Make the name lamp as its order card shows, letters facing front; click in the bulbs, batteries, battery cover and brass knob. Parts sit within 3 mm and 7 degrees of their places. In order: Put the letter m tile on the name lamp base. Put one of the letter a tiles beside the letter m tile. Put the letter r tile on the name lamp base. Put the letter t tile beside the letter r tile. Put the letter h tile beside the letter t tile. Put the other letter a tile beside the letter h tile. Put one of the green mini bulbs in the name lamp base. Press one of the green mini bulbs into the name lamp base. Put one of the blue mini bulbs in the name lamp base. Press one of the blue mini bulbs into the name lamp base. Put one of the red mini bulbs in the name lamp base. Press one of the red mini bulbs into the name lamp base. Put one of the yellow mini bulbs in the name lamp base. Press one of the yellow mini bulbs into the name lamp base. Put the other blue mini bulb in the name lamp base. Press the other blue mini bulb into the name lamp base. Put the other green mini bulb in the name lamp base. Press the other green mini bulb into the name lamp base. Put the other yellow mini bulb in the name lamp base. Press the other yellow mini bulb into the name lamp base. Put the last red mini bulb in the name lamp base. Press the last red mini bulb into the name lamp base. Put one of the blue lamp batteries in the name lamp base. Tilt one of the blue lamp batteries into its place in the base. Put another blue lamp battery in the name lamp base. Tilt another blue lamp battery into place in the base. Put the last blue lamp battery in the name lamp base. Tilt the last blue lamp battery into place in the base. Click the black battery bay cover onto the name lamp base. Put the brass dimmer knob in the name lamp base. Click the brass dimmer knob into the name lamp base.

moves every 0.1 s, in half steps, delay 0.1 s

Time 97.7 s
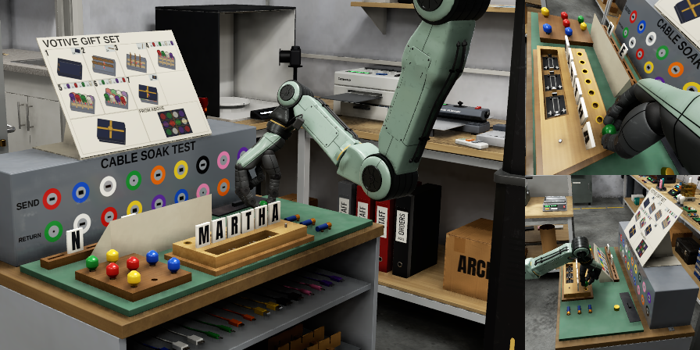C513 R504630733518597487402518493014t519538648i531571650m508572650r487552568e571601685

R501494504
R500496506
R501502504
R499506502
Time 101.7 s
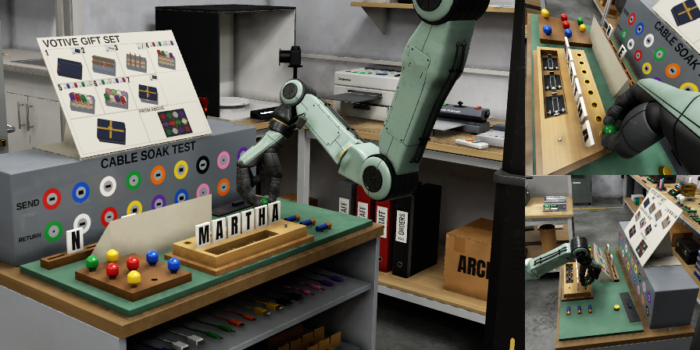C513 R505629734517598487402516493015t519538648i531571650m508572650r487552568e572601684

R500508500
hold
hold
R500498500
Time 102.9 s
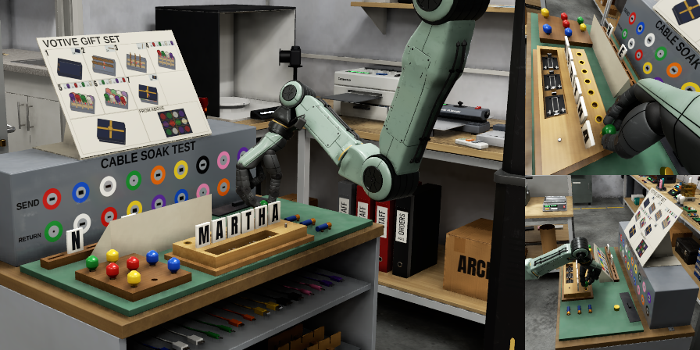C513 R504630734517598487402516493014t519538648i531571650m508572650r487552568e572601684

hold
hold
R501498498
R501492498
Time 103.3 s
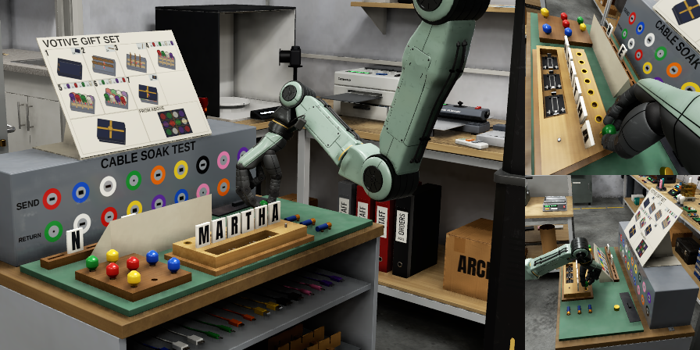C513 R504630734517598487402516493014t519538648i531571650m508572650r487552568e572601684

R504494501
R506498502
R504502499
R502504499
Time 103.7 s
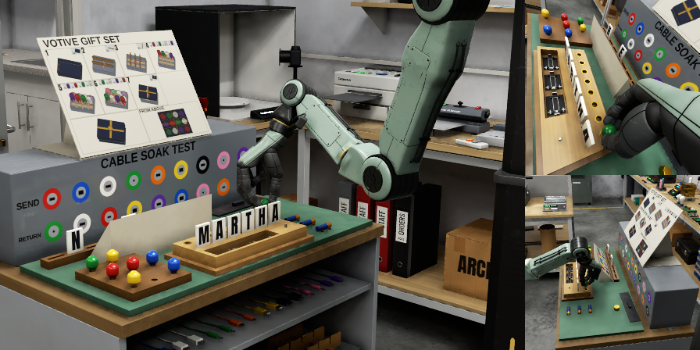C513 R505629734517598487402516493015t519538648i531571650m508572650r487552568e572601684

R500506500
R500508500
R500506500
hold
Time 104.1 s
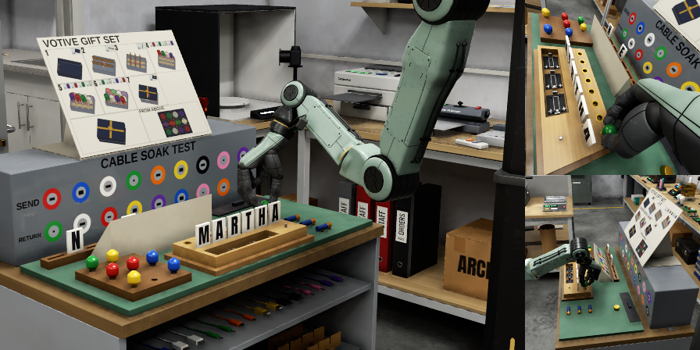C513 R505629734517598487402516493014t519538648i531571650m508572650r487552568e572601684

Rt502513496m500495498
hold
R500504500
R500498500
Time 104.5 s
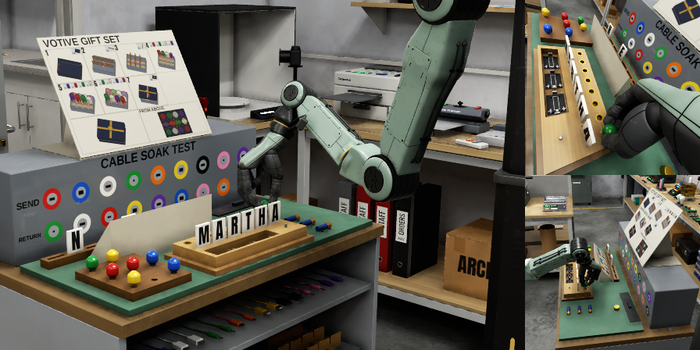C513 R505629734517598487402516493014t519538648i531571650m508572650r487552568e572601684

R501494498
R499494498t501510497i499495498m500496498
Rt501508498i499496499m500497499
R499502498m500496499
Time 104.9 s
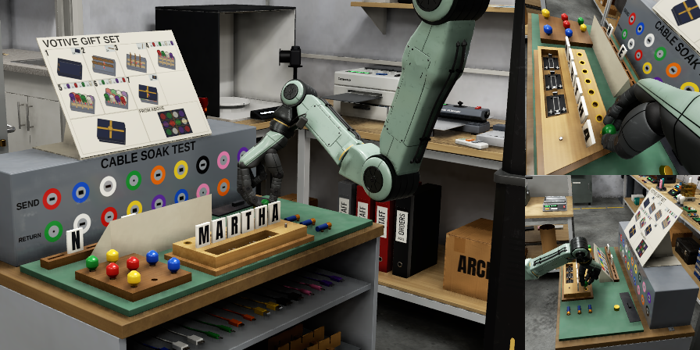C513 R505629733517598487402516493015t519538648i531571650m508573650r487552568e572601684

R498506499
R498508499
R500506500
Rt501509497i499495498m500495498
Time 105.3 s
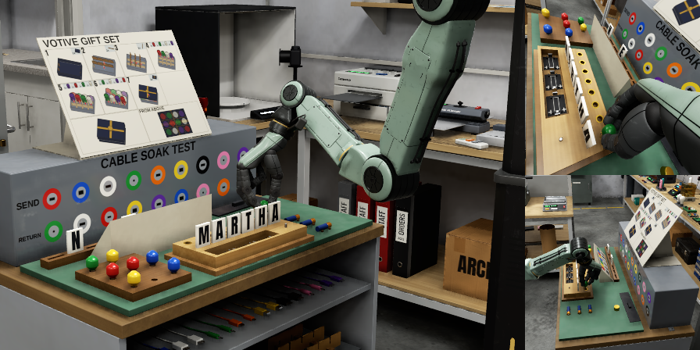C513 R505629733517598487402516493015t519538648i531572650m508573650r487552568e572601684

Rt501511497i499494498
Rt501512497i499494498m500494498
hold
hold
R500498500
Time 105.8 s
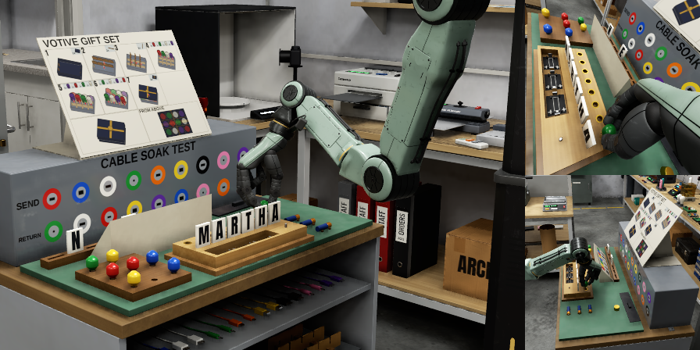C513 R505629733517598487402516493015t519538648i531571650m509572650r487552568e572601684

R500494500
R499494502
R501496504
R501502504
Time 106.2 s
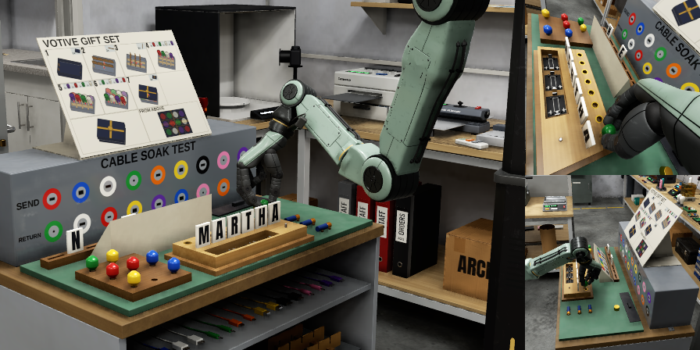C513 R505629733517598487402516493015t519538648i531571650m509573650r487552568e572601684

R499506502
R500508500
R500508500
hold
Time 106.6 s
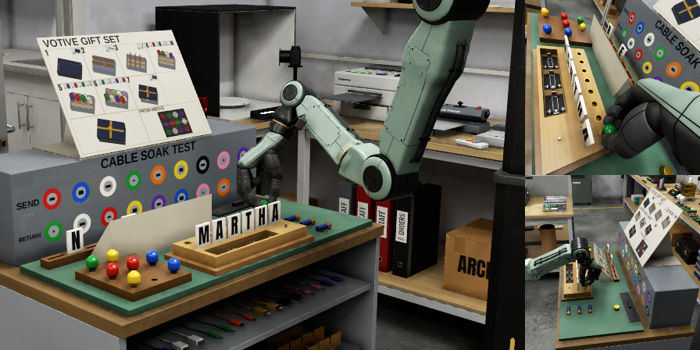C513 R505630734517598487402516493015t519538648i531571650m509573650r487552568e572601684

hold
R500498500
R501492498
R499494496
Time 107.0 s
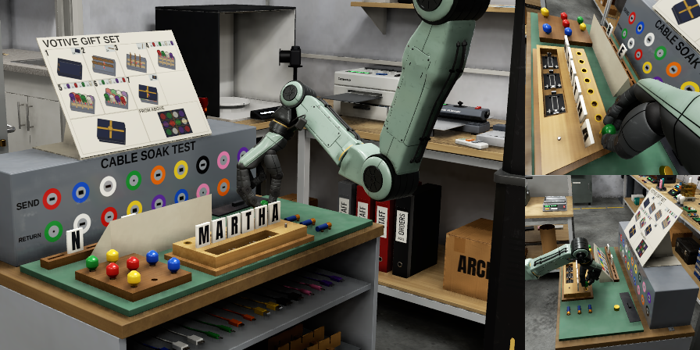C513 R505629734517598487402516493015t519538648i531571650m509573650r487552568e572601685

R498498493
R497502495
R499504498
R500508500
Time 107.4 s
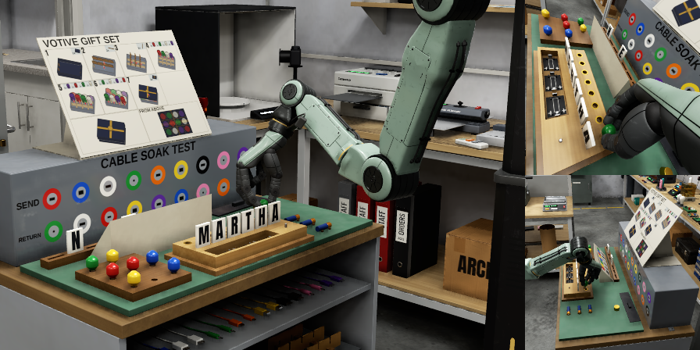C513 R504629733517598487402516493015t519538648i531571650m509573650r487552568e572601684

R500508500
hold
hold
R500498500
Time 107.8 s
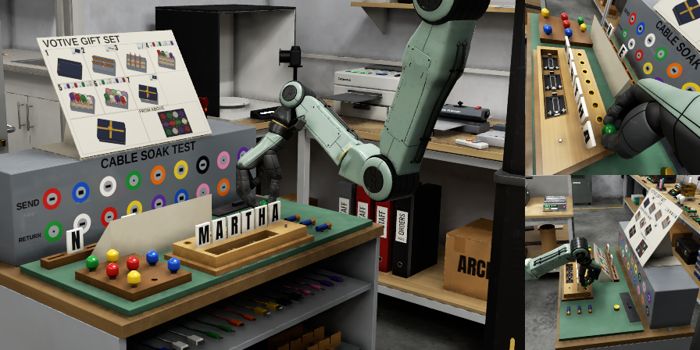C513 R504629733517598487402516493015t519538648i531571650m509573650r487552568e572601684

R500494500
R499494504
R500496506
R501502504
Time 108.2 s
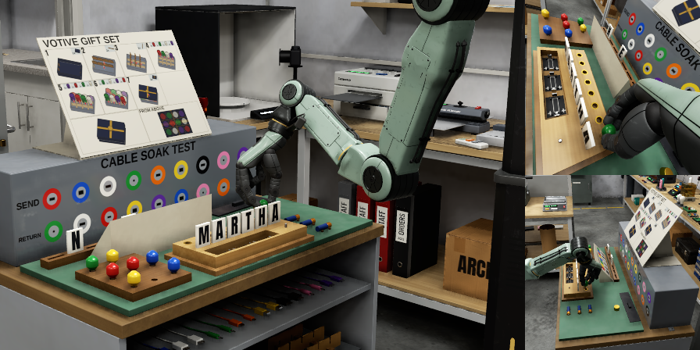C513 R504629733517598487402516493015t519538648i531571650m509573650r487552568e572601684

R499506502
R499508502
R500506500
R500504500
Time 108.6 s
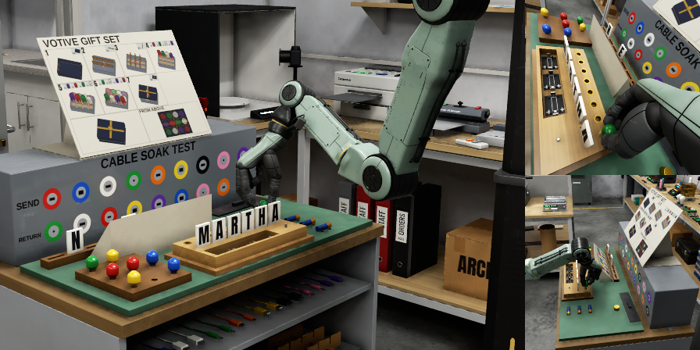C513 R504630734517598487402516493015t519538648i531571650m509573650r487552568e572601685

hold
hold
R501498498
R501492498t502512497m499494497
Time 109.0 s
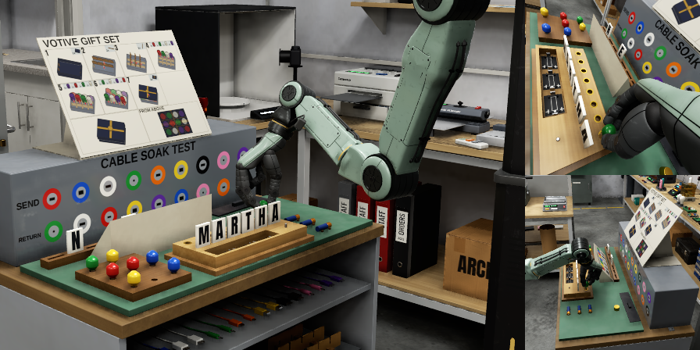C513 R504630734517598487402516493015t519538648i531571650m509573650r487552568e572601685

R504492495
R508496494
R507502496
R502506499
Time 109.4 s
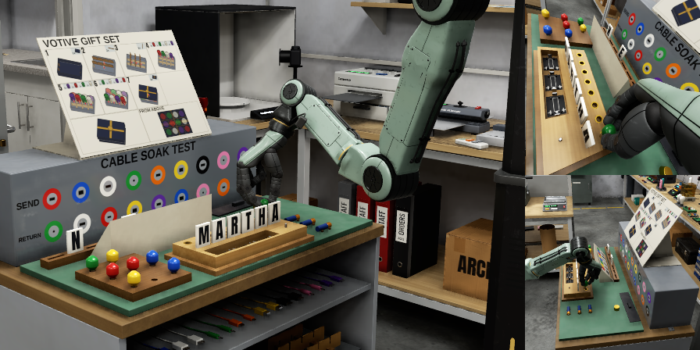C513 R505629733517598487402516493014t520538648i531571650m508572650r487552568e572601684

R500508500t501508498i499496499m500496498
R498508499
R500506500t500509498
Rt500510497i499495498m500495498
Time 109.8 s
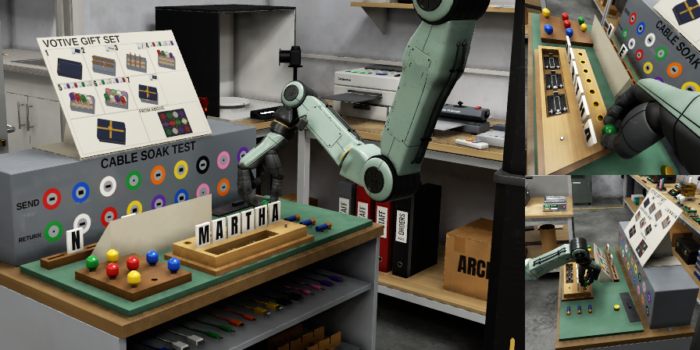C513 R505629733517598487402516493015t520538648i531571650m508572650r487552568e572602684

Rt500512497i499494498
hold
R500504500t501512497
R500498500
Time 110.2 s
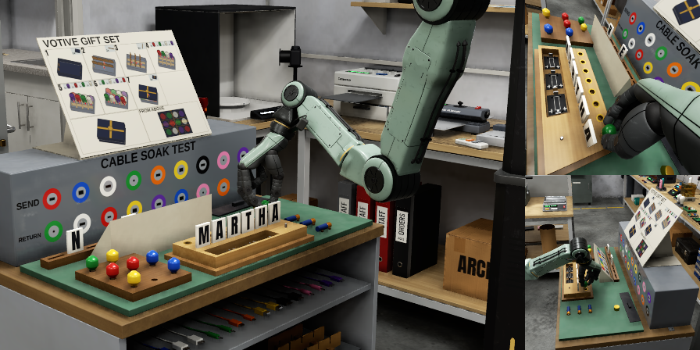C513 R505629733517598487402516493015t519538648i531571650m508572650r487552568e572602684

R500494500
R499494504
R500498506
R501502504
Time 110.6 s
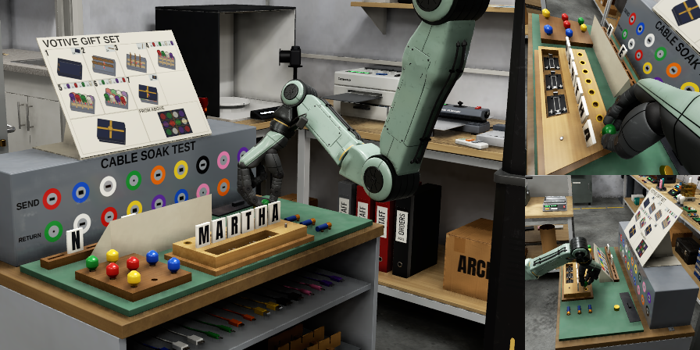C513 R505629734517598487402516493015t519538648i531571650m508572650r487552568e572601684

R499506502
R500506500
R500506500
R500506500
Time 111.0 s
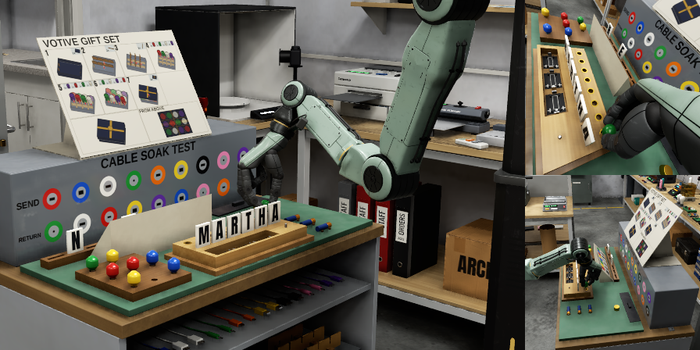C513 R505629734517598487402516493015t519538648i531571650m508572650r487552568e572601684

hold
hold
R499496498
R497488495
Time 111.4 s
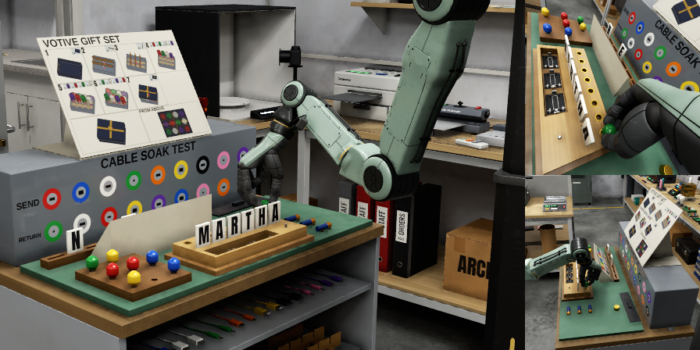C513 R505629734517598487402516493015t519538648i531571650m508572650r487552568e572601684

R497490497
hold
hold
R500502500
R500504500
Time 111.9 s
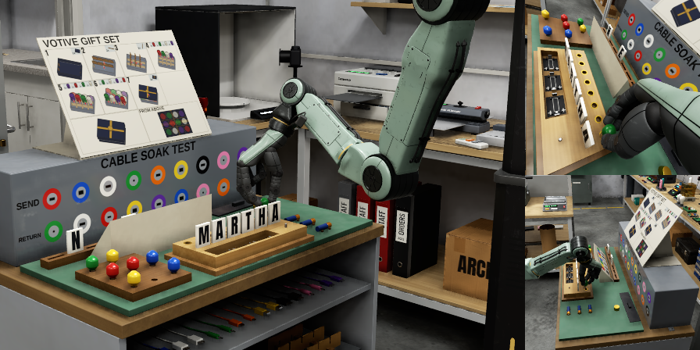C513 R505628734517598487402516493015t519538648i531571650m508572650r487552568e572601685

R502506501
R502508501
R500508500
R500506500
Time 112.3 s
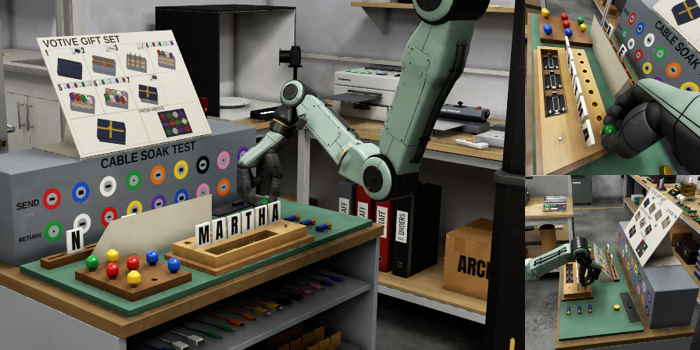C513 R505629734517598487402516493015t519538648i531571650m508572650r487552568e572601684

hold
R501504498
hold
hold
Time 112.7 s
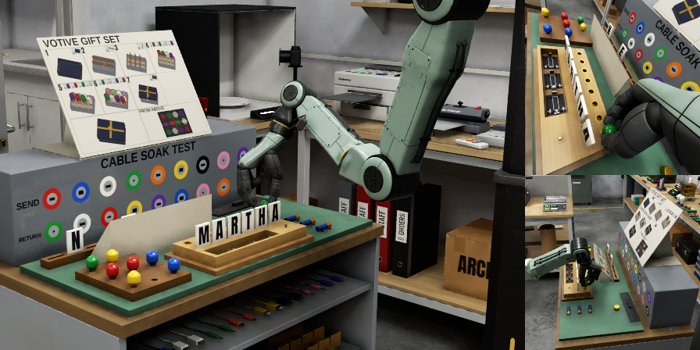C513 R505630734517598487402516493015t519538648i531571650m508572650r487552568e572601684

R500498500
R500492500
R498494499
R496498499
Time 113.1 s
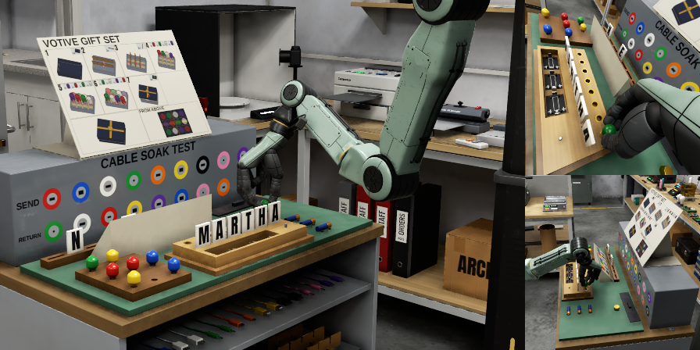C513 R505629734517598487402516493015t519538648i531571650m508572650r487552568e572601684

R498502499
R500504500
R500508500
R500508500
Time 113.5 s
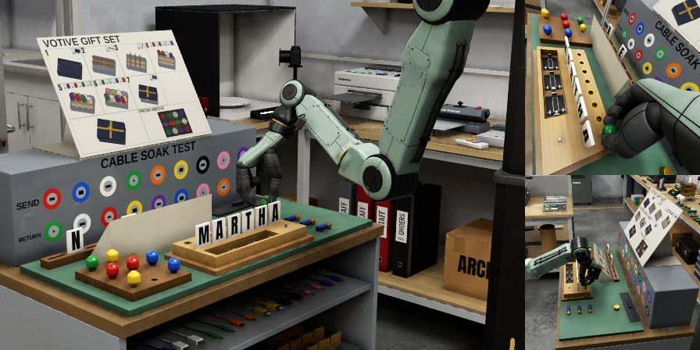C513 R504629734517598487402516493015t519538648i531571650m508572650r487552568e572601684

hold
hold
R500498500
R500492500
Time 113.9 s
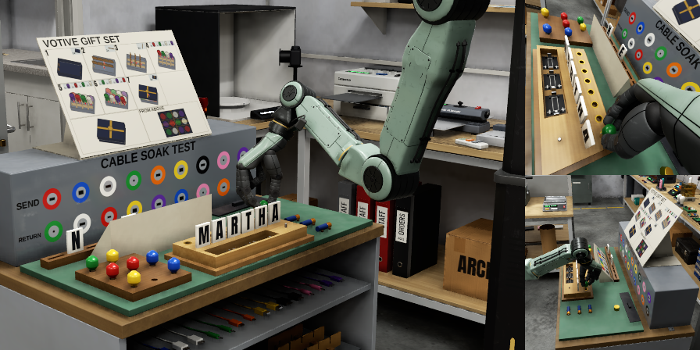C513 R504630734517598487402516493015t519538648i531571650m508572650r487552568e572601684

R502492501
R506496500
R504502499
R502506501
